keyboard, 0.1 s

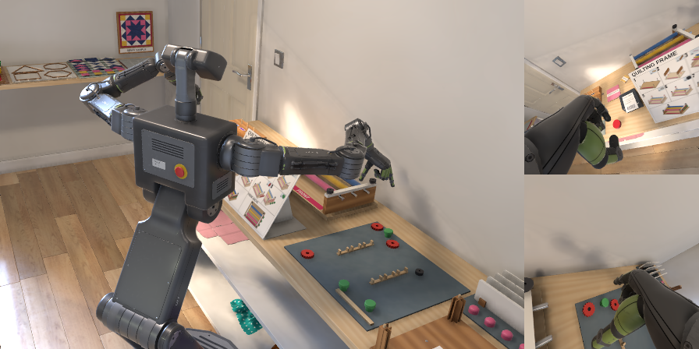R 481 863 1751, 0 100 -1, 94 0 -33, 71, tips 15 -12 123, 16 106 124, 6 43 75, -10 40 66, -21 39 59. L -245 689 1964, 0 100 -1, -71 0 -70, 16, tips 17 -26 107, 17 -69 108, 6 -44 74, -10 -40 66, -22 -39 60. Base. Camera 1857, 3 44 90, 100 -6 0

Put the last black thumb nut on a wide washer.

R> x1 B 0 0 -1.9
